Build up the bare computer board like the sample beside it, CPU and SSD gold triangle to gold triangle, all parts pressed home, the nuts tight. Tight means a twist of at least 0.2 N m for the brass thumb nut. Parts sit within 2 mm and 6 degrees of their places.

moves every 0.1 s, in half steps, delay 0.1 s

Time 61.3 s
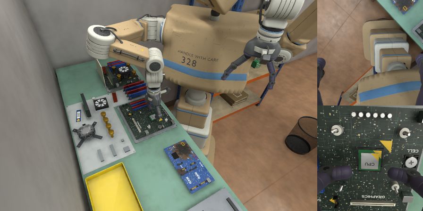C545 R499669403500600501547500412046t500468630i500531631e451576402 L576591371500600500404500529126t500575646i500426647e631522391

B487485451
B486484448
B489487458
B494492475
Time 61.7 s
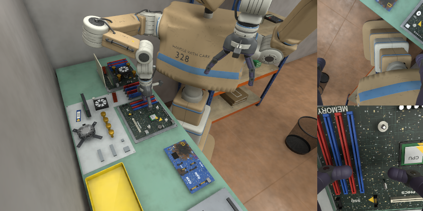C545 R488669419501600500535500406046t500468630i500531631e442576422 L561591377501600500409501542126t500575646i500426647e620522389

hold
hold
hold
hold
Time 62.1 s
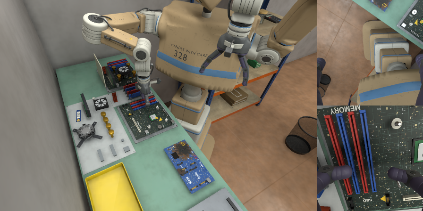C545 R487669421501600501532500405046t500468630i500531631e440576429 L558591377500600500410500544126t500575646i500426647e615522388

hold
hold
hold
hold
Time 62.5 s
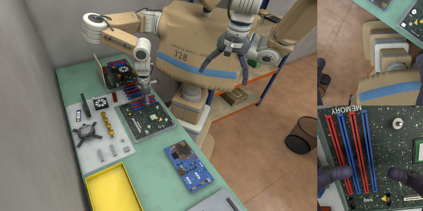C545 R487669422501600500532500405046t500468630i500531631e440576429 L558591378500600500410500544126t500575646i500426647e615522389

Rt500498502i500502502
Rt500489510i500512510
Rt500475516i500528516
Rt500467513i500535513
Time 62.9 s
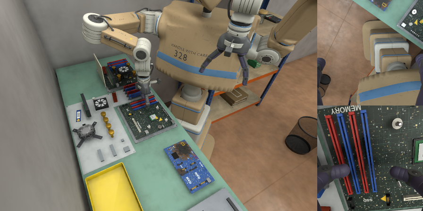C545 R487669422501600500532500405060t500461637i500538637e440576429 L558591378500600500410500544126t500575646i500426647e615522389

Rt500470506i500530506
Rt500481500
hold
hold
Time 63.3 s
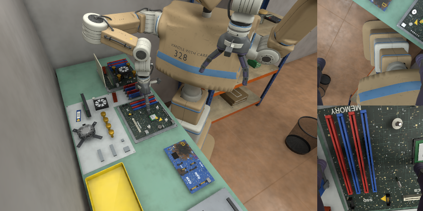C545 R487669422501600500532500405126t500426646i500574647e440576429 L558591378500600500410500544126t500575646i500426647e615522389

Rt500501500i500499500
R499492502500498500500t500513500i500488500
R497488503e496482507
R495486503500496500500t500511499i500490499e495474509
R492486504t500507499i500491499e495476511
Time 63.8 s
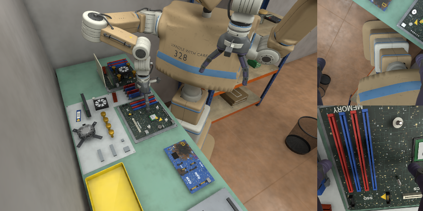C545 R486668422501600501533500406109t500437646i500563647e440575430 L558591378500600500410500544126t500575646i500426647e615522389

R491486503500496500500t500505500i500490500e496482511
R488488505500492500500t500505500i500489500
R479490506500488500500t500506500i500488500
R470492508500484500500t500507500i500489500
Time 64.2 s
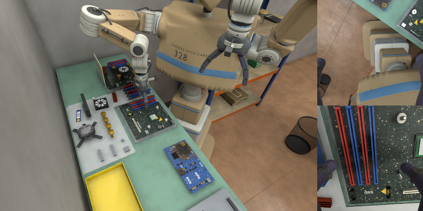C545 R484666423501600501538500407090t500445646i500551647e438570432 L558591378500600500410500544126t500575646i500426647e615522389

R465492510500482500500t500508500i500488500
R464492510499480502500t500508500i500488500
R464492510499480502500t500508500i500488500
R464494510500480500500t500507500i500488500
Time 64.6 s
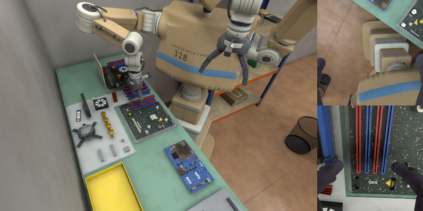C545 R476664424501600500550500413066t500454646i500537647e433570439 L558591378500600500410500544126t500575646i500426647e615522389

R462496509500480500500t500507500i500488500
R460498508500480500500t500511500i500488500
R459498510499478502500t500512500i500494500
R459498510499478502500t500512500i500495500
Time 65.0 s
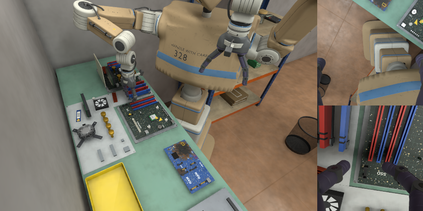C545 R467664426501600501563500422042t500465646i500523647e427571448 L558591378500600500410500544126t500575646i500426647e616522389

R462496509499478502500t500512500
R462496509500478500500t500505499i500490497
R459498510500478500500t500517493i500471487
R461498511499480502500t500505499i500493498
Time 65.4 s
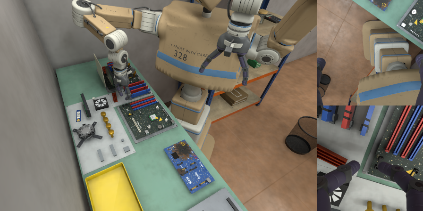C545 R458664428501600500574500433022t500477645i500516645e422572458 L558591378500600500410500544126t500575646i500426647e615522389

R461496511499478502500t500514496i500486494e489500536
R462496509499478502500t500494504i500517507e492498533
R462498509500478500500i500515505
R462498509500480500500
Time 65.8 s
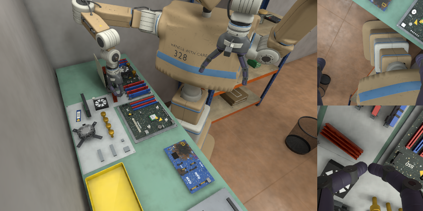C545 R449664430501600500584500446007t500485644i500509644e419573466 L558591378500600500410500544126t500575646i500426647e615522389

R460496508499478502500
R460496508499478502500
R462496509499478502500
R462498509499478502500
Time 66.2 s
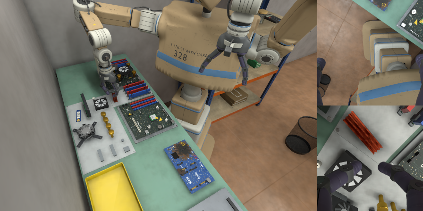C545 R441664431501600500592499460023t500480646i500519646e418574474 L558591378500600500410500544126t500575646i500426647e615522389

R462498509499478502500
R462496509500480500500
R462496509500480500500
R461498511499478502500
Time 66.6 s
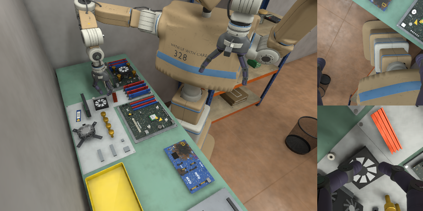C545 R432664433501600500597499475023t500480646i500519646e417576480 L558591378500600500410500544126t500575646i500426647e616522389

R464500510501480503500
R466502508501480503500
R468504509499482502500
R470506508499484502500
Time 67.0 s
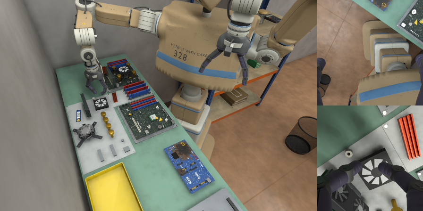C545 R423665435500600500600500490023t500480646i500519646e417577483 L558591378500600500410500544126t500575646i500426647e616522389

R470508508499484502500
R471508506500484500500
R477508506500488500500
R486508504499492502500
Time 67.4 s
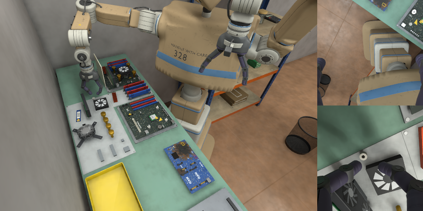C545 R417667436501600500600499501023t500480646i500519646e416579486 L558591378500600500410500544126t500575646i500426647e616522389

R492508504499494502500
R497510501
R499510502500498500500
R499508502500498500500
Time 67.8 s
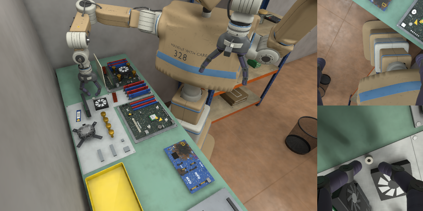C545 R415670437500600500600500505023t500480646i500519646e416580486 L558591378500600500410500544126t500575646i500426647e616522389

R499504502
hold
R502496501499500502500
hold
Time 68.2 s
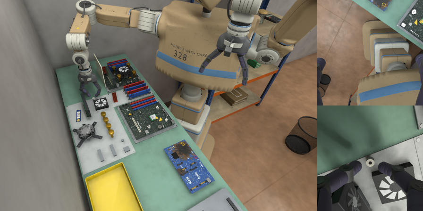C545 R414671437500600500600500506023t500480646i500519646e416581486 L558591378500600500410500544126t500575646i500426647e616522389

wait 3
R504496501
hold
R504496501
hold
hold
R503506499
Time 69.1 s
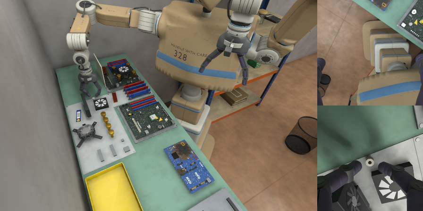C545 R414671437500600500600500506023t500480646i500519646e416581486 L558591378500600500410500544126t500575646i500426647e616522389

R503516497500498500500
R503520499
R502518501t500505500i500496500
R502510501
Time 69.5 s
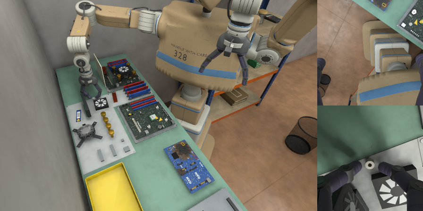C545 R414675436500600500600500507023t500480646i500519646e416582484 L558591378500600500410500544126t500575646i500426647e616522389

Rt500506500i500496500
Rt500505500i500496500
Rt500505500i500496500
Rt500505500i500496500
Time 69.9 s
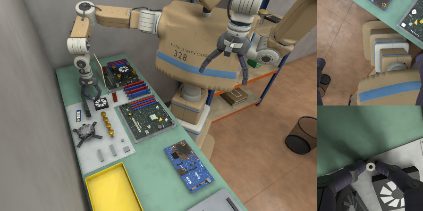C545 R414676436500600500600500507012t500487646i500515646e416582484 L558591378500600500410500544126t500575646i500426647e616522389

Rt500502499i500497499
Rt500505498i500493497
Rt500508496i500488495
Rt500509496i500488495
Rt500509496i500487495
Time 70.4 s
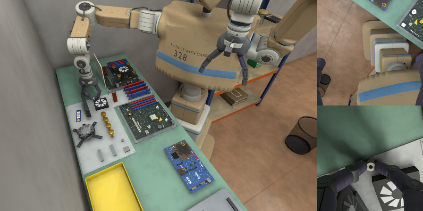C545 R414676436500600500600500507009t500488646i500513646e416582484 L558591378500600500410500544126t500575646i500426647e616522389

hold
hold
R502480501
R506460500
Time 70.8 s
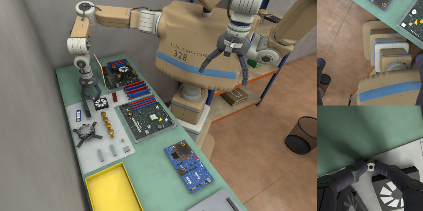C545 R414676436500600500600500507008t500489646i500513646e416582484 L558591378500600500410500544126t500575646i500426647e616522389

R528438492500498500500
R552430481501496498500e503468484
R580444466500494500500e504466461
R603468459500494500500e506470439
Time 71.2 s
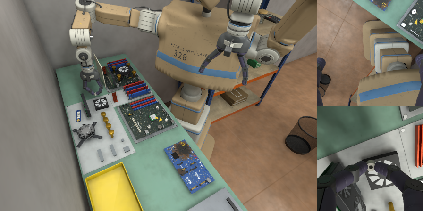C545 R421664433500600499600500509008t500489646i500513646e416578484 L558591378500600500410500544126t500575646i500426647e616522388

R612486455501492498500e512474420
R617494453501492498500
R619498453501492498500
R619498453501490498500
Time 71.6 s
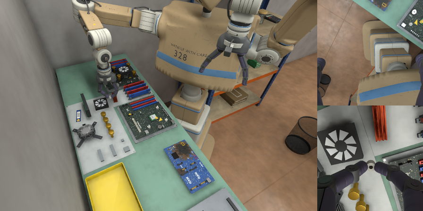C545 R445661423499600500599501514008t500489646i500513646e419572468 L558591378500600500410500544126t500575646i500426647e615522389

R617496452501490498500
R619496453501492498500e561486391
R617498454499492497500e571488398
R605502459499492497500
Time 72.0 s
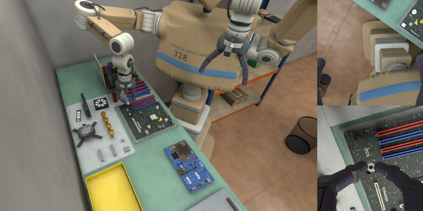C545 R469661413500600500598500521008t500489646i500513646e429569444 L558591378500600500410500544126t500575646i500426647e615522389

R576512471
R542520486498498499500
R516514495498498499500
hold
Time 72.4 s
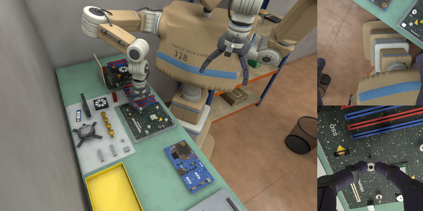C545 R483665408500600500597500524008t500489646i500513646e441570430 L558591378500600500410500544126t500575646i500426647e615522389

hold
hold
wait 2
R499498502
hold
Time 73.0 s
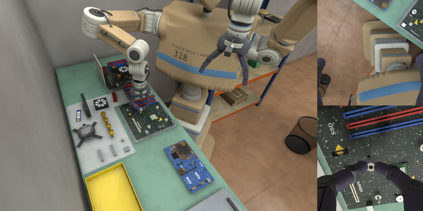C545 R483665407500600500597500524008t500489646i500513646e441571430 L558591378500600500410500544126t500575646i500426647e616522389

R499498502
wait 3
R500500500
R500504500500502500500
R500512500
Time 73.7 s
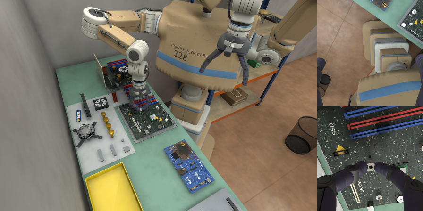C545 R483665407500600500597500524008t500489646i500513646e441571430 L558591378500600500410500544126t500575646i500426647e615522389

R500518500
R501522503
R501522503
R501522503
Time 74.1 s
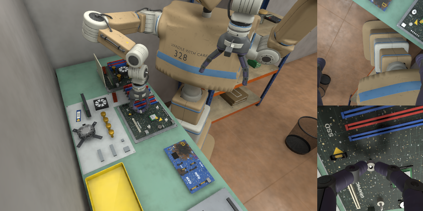C545 R482670407500600500597500523008t500489646i500513646e441574429 L558591378500600500410500544126t500575646i500426647e615522389

R502518501
R502510501
hold
hold
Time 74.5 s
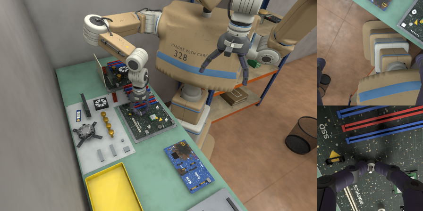C545 R482673407500600500597500523008t500489646i500513646e441577428 L558591378500600500410500544126t500575646i500426647e615522389

Rt500504499i500493498
R501498503t500501500i500499500
Rt500498500i500502500
Rt500496500i500504500
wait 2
Rt500498500i500502500
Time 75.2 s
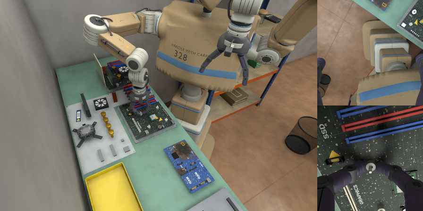C545 R483673407500600500597500523014t500486646i500516646e441577428 L558591378500600500410500544126t500575646i500426647e615522389

Ri500502500
R499494502t500485500i500514500
R499486502t500469499i500529499
R501478503t500463499i500536499
R502476501t500473500i500528500
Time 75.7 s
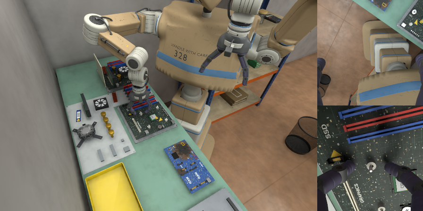C545 R483671407501600500597500523052t500466645i500535646e441577429 L558591378500600500410500544126t500575646i500426647e615522389

R492476498t500479500i500515500
R485476493500498500500t500494500
R476474489500496500500t500499500
R469472484500496500500
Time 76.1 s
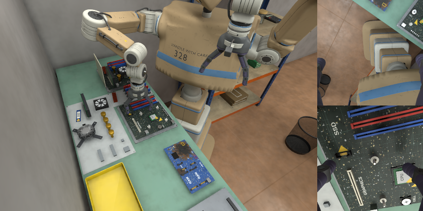C545 R480667406500600500597500524096t500443645i500555646e440573430 L558591378500600500410500544126t500575646i500426647e615522389

R465474485500496500500
R462478482500494500500t500501500
R458484479499494502500
R455490478499494502500
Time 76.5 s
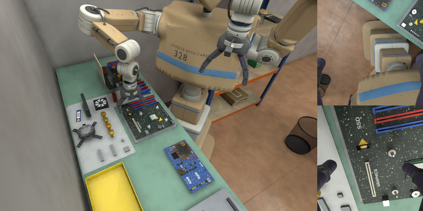C545 R472662402501600500596499528095t500444646i500555646e437570434 L558591378500600500410500544126t500575646i500426647e616522389

R453492477500494500500e495494509
R453494477500494500500e498494506
R453496475499494502500
R451496476499494502500
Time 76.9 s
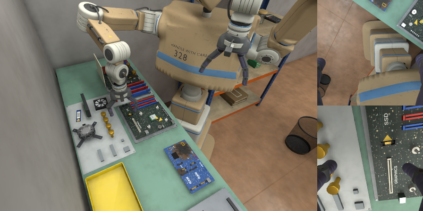C545 R462661397501600500595499532095t500444646i500555646e435569437 L558591378500600500410500544126t500575646i500426647e616522389

R451496476499494502500
R451498475500494500500
R451498475499494502500
R451496476497494501500
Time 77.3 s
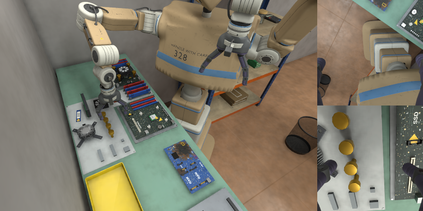C545 R451661391501600501593499536095t500444646i500555646e434569437 L558591378500600500410500544126t500575646i500426647e616522389

R453496477497494501500
R453498477500494500500
R453498475499494502500
R453498475499494502500
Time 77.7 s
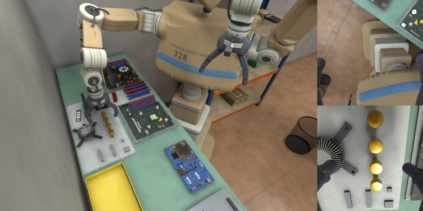C545 R441661386501600501591499541095t500444646i500555646e435570436 L558591378500600500410500544126t500575646i500426647e616522389

R453498477499494502500
R455498476499494502500
R457498478497494501500
R460500479497494501500
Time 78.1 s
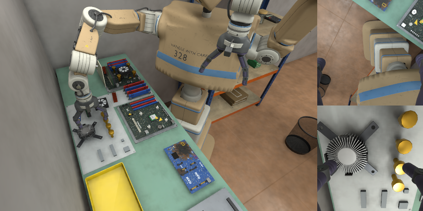C545 R430662380500600500589500545095t500444646i500555646e439572432 L558591378500600500410500544126t500575646i500426647e616522389

R469504484499496502500
R480506490499498502500
R487508496500498500500
R489510496
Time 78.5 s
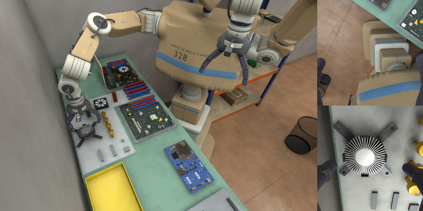C545 R424663377500600500588500547095t500444646i500555646e443575427 L558591378500600500410500544126t500575646i500426647e616522389

R490506497
R498502499
hold
hold
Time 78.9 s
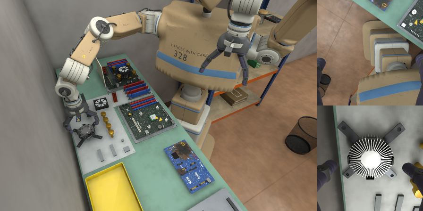C545 R422665376500600500588500548095t500444646i500555646e445578425 L558591378500600500410500544126t500575646i500426647e616522389

hold
hold
hold
R505496506
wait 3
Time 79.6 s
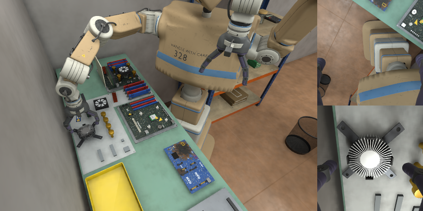C545 R422665376500600500588500548095t500444646i500555646e444578426 L558591378500600500410500544126t500575646i500426647e616522389

R503512503499498502500e502522492
R503528505499496502500e502536492
R501536504
R503532503t500506500i500494500
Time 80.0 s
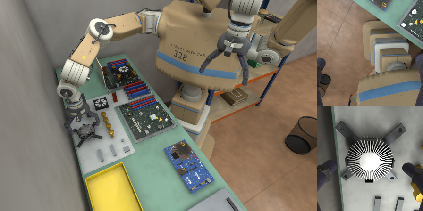C545 R422668376500600500587500549095t500444646i500555646e444581425 L558591378500600500410500544126t500575646i500426647e616522389

R503518503t500512500i500487500
hold
Rt500508500i500488500
Ri500499500
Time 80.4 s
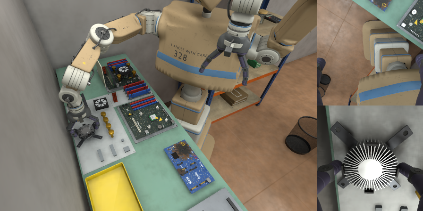C545 R422673376500600500587500549075t500454646i500546646e444585425 L558591378500600500410500544126t500575646i500426647e616522389

Rt500502501i500486499
Rt500522497i500458489
Rt500541489i500437471
Rt500548484i500436466
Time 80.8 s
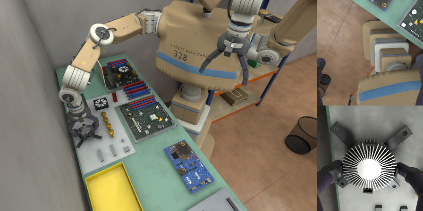C545 R422672376500600500587500549070t500454646i500541646e444585425 L558591378500600500410500544126t500575646i500426647e616522389

Rt500552480i500435461
Rt500552480
Ri500434461
Rt500550481i500434462
R503494505
R503482505t500549482i500435463
